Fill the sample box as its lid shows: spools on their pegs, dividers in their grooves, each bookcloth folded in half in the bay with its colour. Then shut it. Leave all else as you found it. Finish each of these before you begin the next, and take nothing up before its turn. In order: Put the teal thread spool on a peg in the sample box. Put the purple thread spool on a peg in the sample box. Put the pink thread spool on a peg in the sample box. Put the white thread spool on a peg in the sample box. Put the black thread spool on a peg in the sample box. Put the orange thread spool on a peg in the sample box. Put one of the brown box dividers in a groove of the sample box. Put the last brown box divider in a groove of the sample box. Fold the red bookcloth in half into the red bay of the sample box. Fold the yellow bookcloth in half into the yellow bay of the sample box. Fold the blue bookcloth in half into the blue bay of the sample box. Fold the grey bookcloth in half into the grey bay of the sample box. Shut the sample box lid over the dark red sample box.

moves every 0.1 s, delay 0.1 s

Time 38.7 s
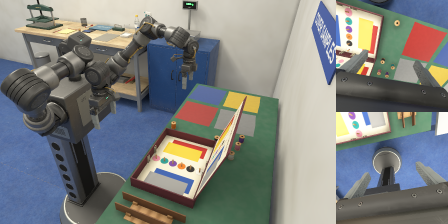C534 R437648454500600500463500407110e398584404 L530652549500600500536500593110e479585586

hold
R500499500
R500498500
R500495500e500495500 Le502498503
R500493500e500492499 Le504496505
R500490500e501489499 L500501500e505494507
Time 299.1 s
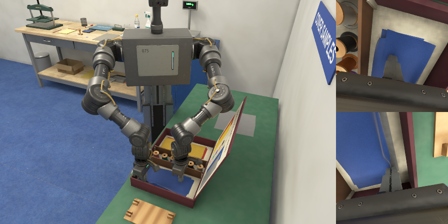C534 R474735446501600500460500408002e428626461 L519735448503600498460500408000e561631473

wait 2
L500501501
hold
L500501500
hold
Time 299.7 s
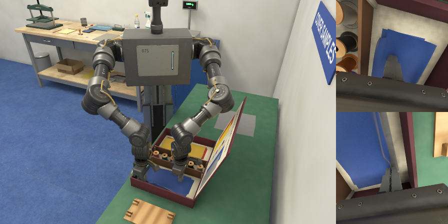C534 R474735446501600500460500408002e428626461 L519736448503600498460500408000e561631473

L500501500
hold
L500501500
L500501500
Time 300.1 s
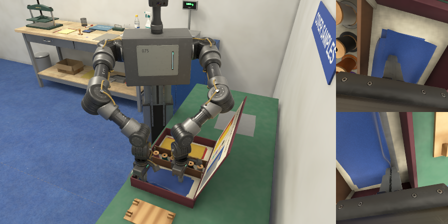C534 R474735446501600500460500408002e428626461 L519736448503600498460500408000e561632473

hold
L500501500
L499502501500499500500
L499501503500498500500
L498501505501498500500
L498501505501498500500
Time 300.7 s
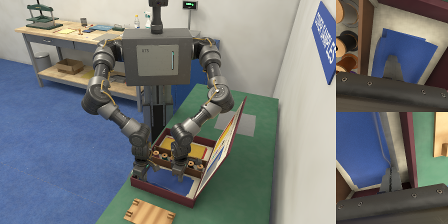C534 R474735446501600500460500408002e428626461 L519736448503600498462500408000e561632474

L497501505500497500500
L497501506
L498501506500497500500
L498501505
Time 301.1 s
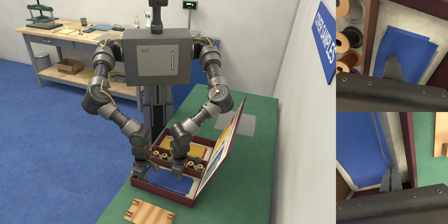C534 R474735446501600500460500408002e428626461 L518736450503600498464500407000e561632474

L498501505500497500500
L498501506500497500500
L498501505
L499501503
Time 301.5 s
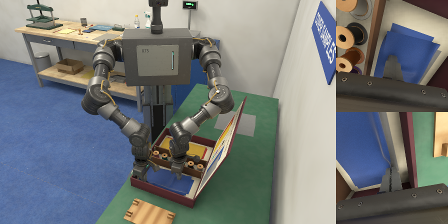C534 R474735446501600500460500408002e428626461 L517736452503600499468500405000e561633474

hold
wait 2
R500500500500500500510
R500500500500500500505
R500500500500500500508
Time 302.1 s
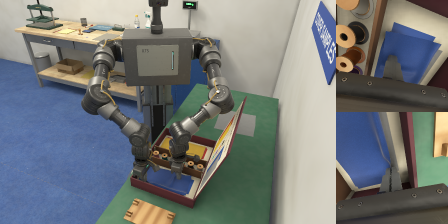C534 R474735446501600500460500408004e428626461 L517736452503600499468500405000e561633474

L500500501
R500499500500500500508
R500498500 L500499500
R500497499 L500497500
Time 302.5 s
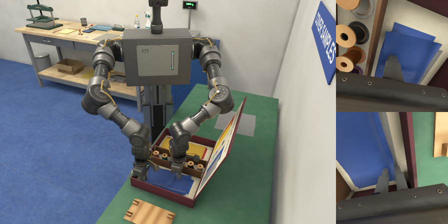C534 R474735446501600500460500408018e428626461 L517736453503600499468500405000e561633474

R499496498 L500494500
R499493498 L500491500
R499489499 L500488500
R500485499 L500484500500500500510
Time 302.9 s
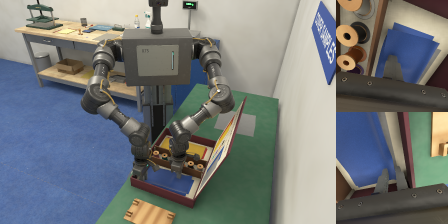C534 R473734446501600500460500408018e428625461 L517734453503600499468500405000e562632474

R500481499e499483497 L500480500500500500508
R500477501500500501503 L500477500500500500515
R500474503 L500474500
R501473506500499500506 L500473501501500500518
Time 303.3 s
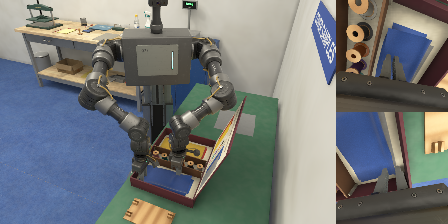C534 R473726446500600500460500408018e427619460 L517727452503600498468500405006e564627473

R500472512 L500472503
R499473518501498500505 L500474506501499500505
R499474522501497500500 L500474507
R499475524500497500504 L500475507500499501504e507482499
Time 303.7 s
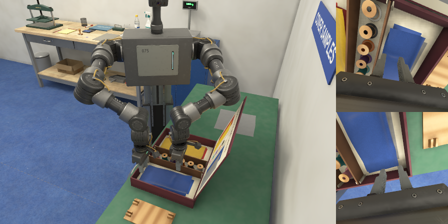C534 R473715450500600500462500408029e423611459 L517716454503600499469500405029e566620472

R499475526500497500500 L500475507500499501500e506476499
R498475527500497501505 L500475508501499501505e504472499
R498475526501496501500 L499474508501499501500e503473499
R498475526501496500504 L500474508501499501504
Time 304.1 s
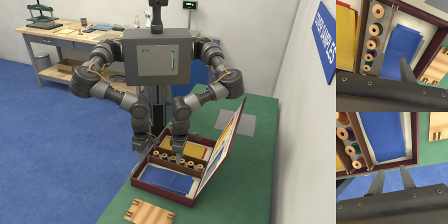C534 R473705460500600500466500406038e421604459 L517706456502600499470500405038e569611471

R498474526500496500500 L500475508e505476501
R498477525500497500500 L501477508e503474501
R499481520500498501500 L500480506500499500500e500476502
R499487513501498501500e504487502 L499486504
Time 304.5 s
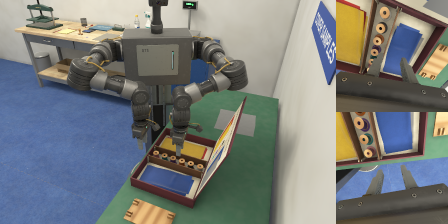C534 R472695470500600499471500404042e420596460 L517696460501600500471500404042e570601472

R500494507 L500495503
R500496502500500500503 L501497500501500500503
hold
hold
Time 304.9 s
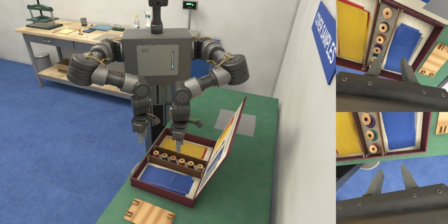C534 R472692474499600500472500404042e421593460 L517692461501600500472500404042e570597472

hold
R500500500
hold
hold
B496500500
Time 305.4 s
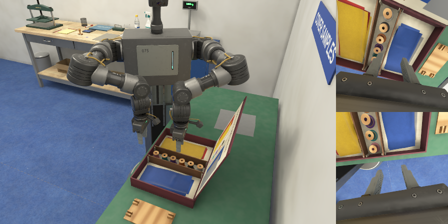C534 R472692474499600500472499404045e421593460 L517692461501600501472501404045e570597472

B486500500
B472500500
B458500500
B448500500
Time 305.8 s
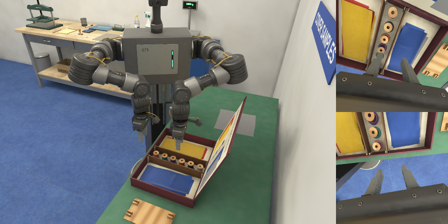C534 R471693480499600500472500404045e420593466 L517693467501600501472502404045e570597478

L499497506 B442500500
B443500500
B447500500
B455500501
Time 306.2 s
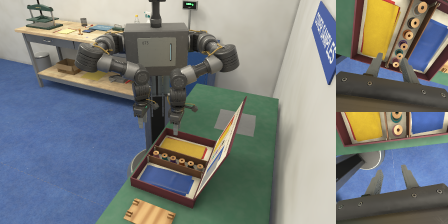C534 R469691507500600499472499404045e418593490 L514692494501600500472500404045e568597502

R500502496501500500500 B467500501
R500501498 B482500500
B495500501
B501500507
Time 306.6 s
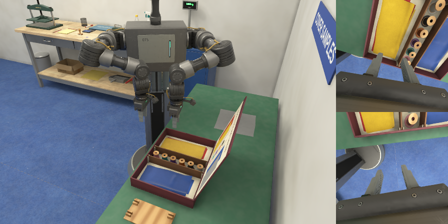C534 R468691519500600500472499404045e417593505 L514691506501600500472500404045e567597517

B502500515
B503500524
L502499503 B503500531
R502499502 B503500538
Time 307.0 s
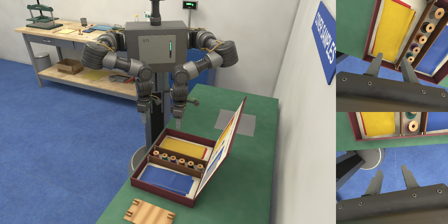C534 R473692516500600500477500403045e422593501 L519692505501600501477501403045e571597519

B504500545
R501500499 B505500552
B505500558
R501500500500499500500 L501500500 B506500564
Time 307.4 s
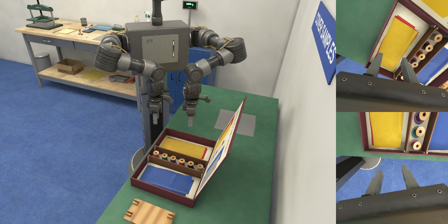C534 R489692514500600500491500400045e438593493 L536692510501600501491501400045e584597530

B506500569
B507500573
B507500577
B507501579
